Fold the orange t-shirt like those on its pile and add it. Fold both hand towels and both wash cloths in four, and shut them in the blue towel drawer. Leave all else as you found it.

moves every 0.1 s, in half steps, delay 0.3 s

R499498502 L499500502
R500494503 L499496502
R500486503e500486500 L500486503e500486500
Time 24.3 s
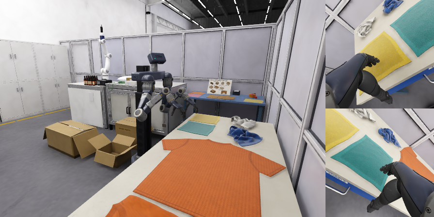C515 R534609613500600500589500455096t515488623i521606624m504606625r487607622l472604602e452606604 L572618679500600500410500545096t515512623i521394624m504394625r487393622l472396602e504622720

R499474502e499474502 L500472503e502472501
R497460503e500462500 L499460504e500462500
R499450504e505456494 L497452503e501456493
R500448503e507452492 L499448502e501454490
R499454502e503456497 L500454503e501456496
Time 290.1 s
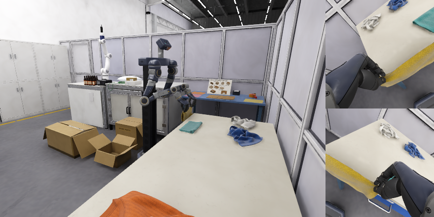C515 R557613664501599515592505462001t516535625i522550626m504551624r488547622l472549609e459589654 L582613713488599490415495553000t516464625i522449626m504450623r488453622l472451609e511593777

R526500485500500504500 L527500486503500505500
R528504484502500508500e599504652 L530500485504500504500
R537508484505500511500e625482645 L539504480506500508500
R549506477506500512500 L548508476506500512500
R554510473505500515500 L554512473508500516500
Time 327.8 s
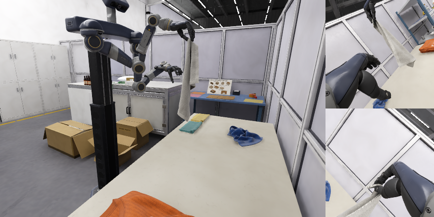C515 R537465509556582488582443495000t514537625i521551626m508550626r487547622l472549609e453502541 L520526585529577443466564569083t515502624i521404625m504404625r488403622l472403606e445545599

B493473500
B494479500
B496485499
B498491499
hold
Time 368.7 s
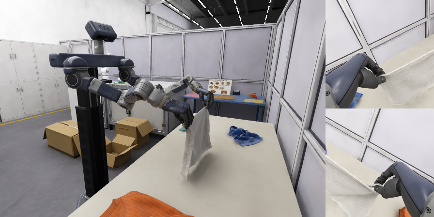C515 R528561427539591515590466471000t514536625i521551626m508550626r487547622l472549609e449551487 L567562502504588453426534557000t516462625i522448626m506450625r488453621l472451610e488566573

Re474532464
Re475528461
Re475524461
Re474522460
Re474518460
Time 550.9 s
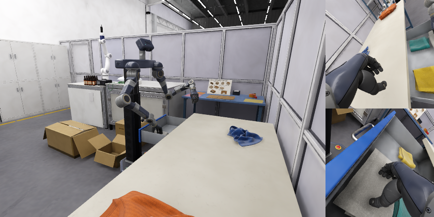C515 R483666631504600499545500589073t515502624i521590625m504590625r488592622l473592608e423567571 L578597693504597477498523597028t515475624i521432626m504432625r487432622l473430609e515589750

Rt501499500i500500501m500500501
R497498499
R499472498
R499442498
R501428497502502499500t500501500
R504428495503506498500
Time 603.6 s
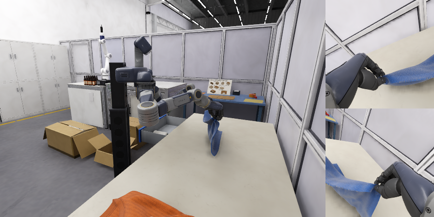C515 R584577502526592530593468517000t515539624i522551626m502548625r488547622l472549609e489551432 L594586588521594475406527520001t515465625i521448626m504448625r487453621l473451609e509596638

R542492532502494498500 L507470554496498496500
R544492532502494498500 L507472556496496496500
R546492534502494498500 L509474557494496494500
R542490534502496498500 L507478554494498494500
R525492521500498498500 L502486534t505459479
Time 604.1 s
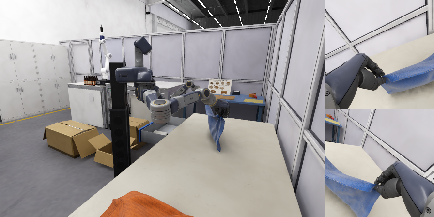C515 R596575510526591532592467522000t515539624i522551626m502548625r488547622l472549609e503550436 L597578602525592471407531517001t515464625i521448626m504448625r487453621l473451609e508594643

hold
hold
hold
R498500500
hold
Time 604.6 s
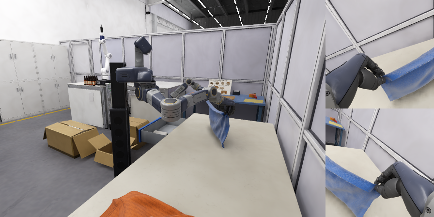C515 R603574516525591533591466524000t515539624i522551626m502548625r488547622l472549609e509550439 L598574611529591469407534515001t515464625i521448626m504448625r487453621l473451609e507593645

hold
R498500500 L500500500
hold
R498500500
hold
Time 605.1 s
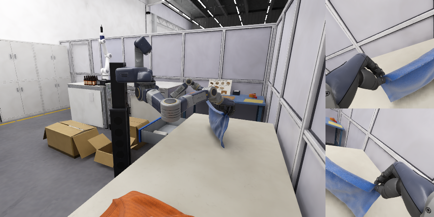C515 R604574516526591533591466524000t515539624i522551626m502548625r488547622l472549609e510550439 L598574611528591469407534515001t515464625i521448626m504448625r487453621l473451609e508593645

hold
hold
R496492500e502486500 L496492502e500490504
R496476500e502472500 L496478502e500476504
R498460500e504462502 L498462500e502462500
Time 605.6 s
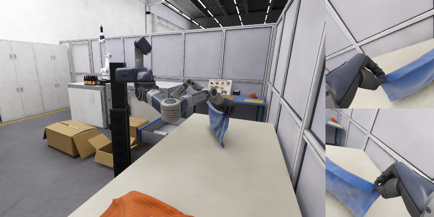C515 R604574516526591533591466524000t515539624i522551626m502548625r488547622l472549609e510550439 L599574611529591469407534515001t515464625i521448626m504448625r487453621l473451609e508593645

R498450502e504456502 L498450500e506454500
R498450500e504456502 L498448500e506454502
R498454500e504460502 L498454500e504456500
R498456500e502460502 L498458502e502458500
R498458502e502460502 L498460502e500460500
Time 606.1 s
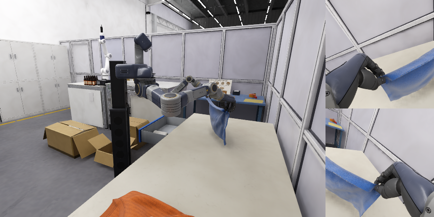C515 R604565516526591533591466524000t515539624i522551626m502548625r488547622l472549609e510540439 L599565611529591469407534515001t515464625i521448626m504448625r487453621l473451609e508583646

R496464502e502462502 L496464502e498462498
R496476502e500470502 L496476500e494470496
R498490500 L498490500
hold
hold
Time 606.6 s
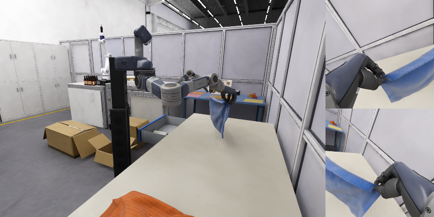C515 R603555516526591533591466524000t515539624i522551626m502548625r488547622l472549609e509529439 L599555611529591469407534515001t515464625i521448626m504448625r487453621l473451609e507573646

hold
hold
hold
hold
hold
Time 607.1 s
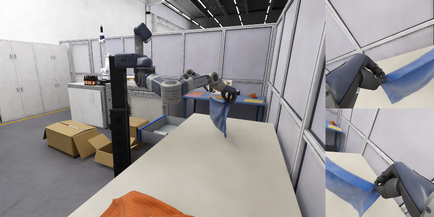C515 R604554516525591533591466524000t515539624i522551626m502548625r488547622l472549609e510529439 L599555611528591469407534515001t515464625i521448626m504448625r487453621l473451609e507573645

hold
hold
hold
hold
hold
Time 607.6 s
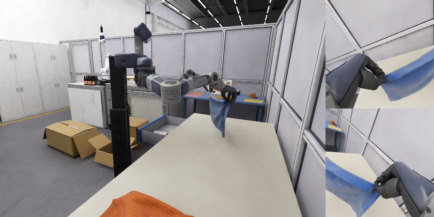C515 R604554516526591533591466524000t515539624i522551626m502548625r488547622l472549609e510529439 L599554611529591469407534515001t515465625i521448626m504448625r487453621l473451609e507573645

B495498494
B484494481
B472490466
B462486453
B453483443
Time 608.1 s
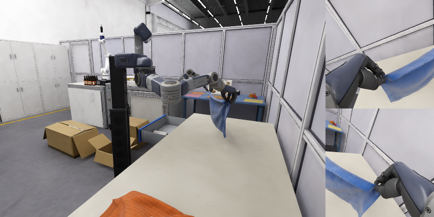C515 R603555514526591533591466523000t515539624i522551626m502548625r488547622l472549609e504529436 L599555609528591468407534516001t515465625i521448626m504448625r487453621l473451609e507573643

B445482435
B441481430
B440481428
B442481429
B446482434
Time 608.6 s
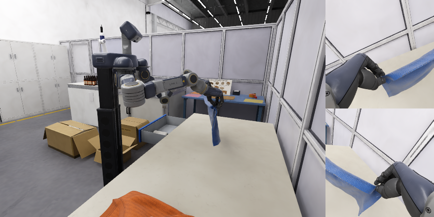C515 R565554474532591527594466504000t514539624i522551626m502548625r488547622l472549609e449529419 L581554568521591464413534535001t515465625i521448626m504448625r487453621l473451609e498573620

Rt506536481 B452484441
B460486451
B470489463
B481493478
B493498491
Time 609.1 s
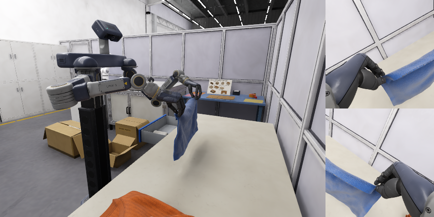C515 R512554439538591518592465480000t514539624i522551626m502549625r488547622l472549609e390529414 L550554526512591460424534555001t516465625i521448626m504448625r487453621l473451609e484573597

hold
hold
hold
hold
hold
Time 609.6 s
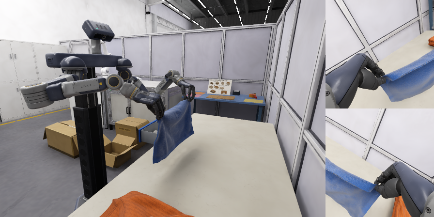C515 R500554434539591516591466475000t514539624i522551626m502549625r488547622l472549609e380529414 L543555519509591459427534559001t516465625i521448626m504448625r487453621l473451609e481573594

hold
hold
hold
hold
hold
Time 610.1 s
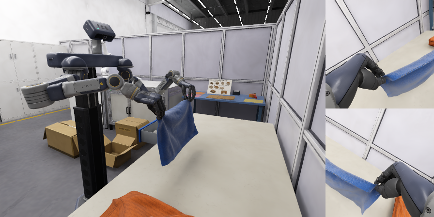C515 R499554433539591516591465475000t514539624i522551626m502549625r488547622l472549609e379529414 L542554518509591459427534559001t516465625i521448626m504448625r487453621l473451609e481573594

hold
hold
hold
hold
hold
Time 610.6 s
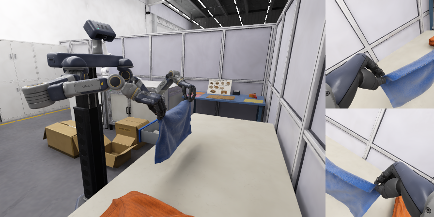C515 R499554434539591516591466475000t514539624i522551626m502549625r488547622l472549609e379529414 L543554518509591459427534559001t516465625i521448626m504448625r487453621l473451609e481573594

hold
hold
R530498485 L530500485
R561500466498502501500 L561500469502498499500
R573504463e567494504 L571504464502496499500
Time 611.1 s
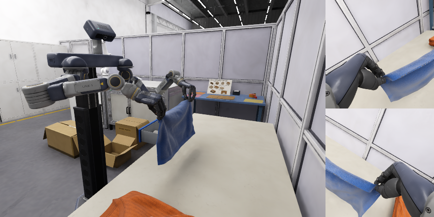C515 R499554433539591516591466475000t514539624i522551626m502549625r488547622l472549609e379529414 L543554518509591459427534559001t516465625i521449626m504448625r487453621l473451609e481573594

R566504466497502499500e562494507 L564506467502496499500
R554504470497502499500e554498508 L553504471503496496500
R544504475497502499500 L542502476
R536506479496504500500 L536506482501496497500
R532508484 L533508485501496497500
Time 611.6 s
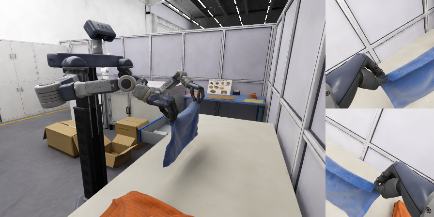C515 R515555425538591515591466475000t514539624i522551626m502549625r488547622l472549609e395528415 L558556510510591461426533558001t516465625i521449626m504448625r487453621l473451609e489565588

R527510486497502499500 L528510488501496497500
R520512490497502499500 L518512491501496497500
R510512493 L511512495
R502514499497502499500 L504514498502498499500
R493522504 L493522504501498497500
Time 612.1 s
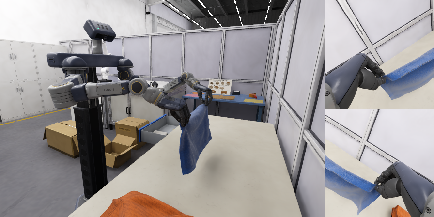C515 R525558419538592512590466474000t514539624i522551626m502549625r488547622l472549609e404530418 L568558505513592462425534557001t516465625i521449626m504448625r487453621l473451609e491561583

R486532507499502498500e493514499 L486532507
R479540511498500496500e479520498 L480540513498500496500
R473544514498500496500e472528498 L473544518498500496500
R470542515e473532500 L470542520498500496500
R468536516501500497500e470526499 L469534518
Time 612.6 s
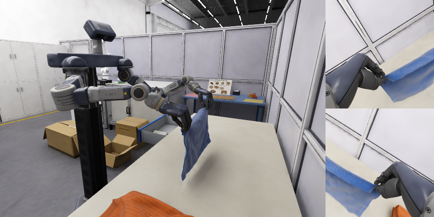C515 R524565419539591510590465473000t514539624i522551626m502549625r488547622l472549609e401533418 L568565506515592463425535556001t516465625i521449626m504448625r487453621l473451609e487567585

R466530517 L467530519
R464524518499500498500 L465526520499500498500
R462520522 L464522521
R460518523499500498500 L462518522
R458518524 L458516524
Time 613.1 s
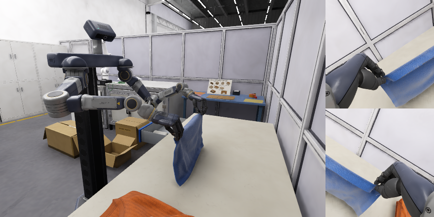C515 R516575423541590510589462473000t514539624i522551626m502549625r488547622l472549609e392541417 L560575510518591462426538555001t516465625i521449626m504448625r487453621l473451609e477577589

R456518525 L456518525497502499500e459526516
R456518525500500500500 L457518526
R456518525499500498500e463524510 L456516525
R458518524 L458518524500500500500
R457518522 L460520523
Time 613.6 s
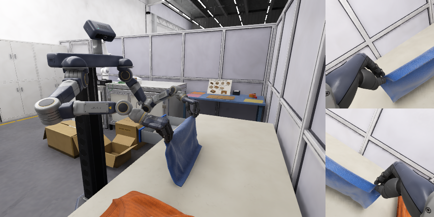C515 R506581429543590509588461474000t514539624i522551626m502549625r488547622l472549609e381549420 L549581516519590460426540555001t516465625i521449626m504448625r487453621l473451609e465585592

R459520521 L462522522
R464522521 L464522521500500500500
R466526522 L465526520
R467528519 L467528519
R468530516 L467530519
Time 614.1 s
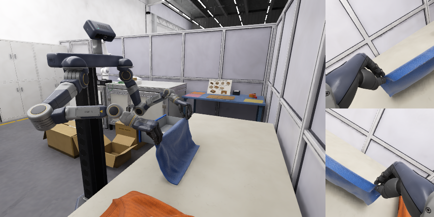C515 R494586435544590509588460474000t514540624i522551626m502549625r488547622l472549609e371557424 L538586522519590460426540554001t516465625i521449626m504448625r487453621l473451609e451591592

R469532518 L468532516503500501500
R469532518501500502500 L469534518
R469534518 L469534518501500502500
R471536517 L471534517501500502500
R471534517501500502500 L471536517
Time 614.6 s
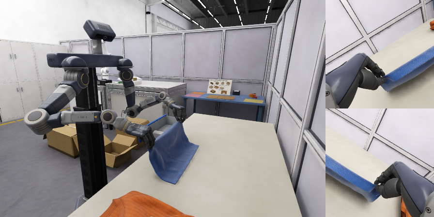C515 R486595440543590509588460474000t514540624i522551626m502549625r488547622l472549609e362564431 L529595527519590460426540555001t516465625i521449626m504448625r487453621l473451609e436594589

R471534517 L471536517501500502500
R471534517499498503500 L471536517502500504500
R471534517499500503500 L471534517
R470534515502502504500 L469534518503500501500
R469532518500502504500 L469532518504500503500
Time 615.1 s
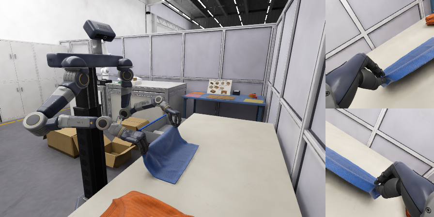C515 R478605444542590509588461473000t514540624i522551626m502549625r488547622l472549609e355568438 L521605531518590461426538555001t516465625i521449626m504448625r487453621l473451609e422595583

R469532518500502504500 L469532518504498503500
R469532518500502504500 L469534518504496503500
R469532518498502505500 L469534518504498503500
R469532518498502505500e480502519 L471532517506498504500e466488473
R471532517500502504500e480496510 L471532517
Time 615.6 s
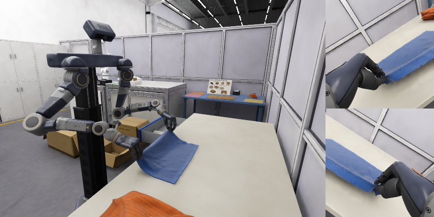C515 R470614448539592509589464472000t514540624i522551626m502549625r488547622l472549609e348572446 L513614536517592464424536555001t516465625i521449626m504448625r487453621l473451609e410592576

R470532515501504506500e483496511 L469532518504498503500
R470530515e484496513 L471532517504496503500
R481518512499502503500e490498507 L481518512
L494506505503500501500
hold
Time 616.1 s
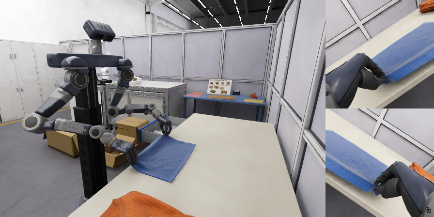C515 R462623453535593507590468470000t514539624i522551626m502549625r488547622l472549609e342572451 L505623540515593468422532554001t516465625i521449626m505448625r487453621l473451609e401589569

hold
hold
hold
R496498502
R496496502 L499498503
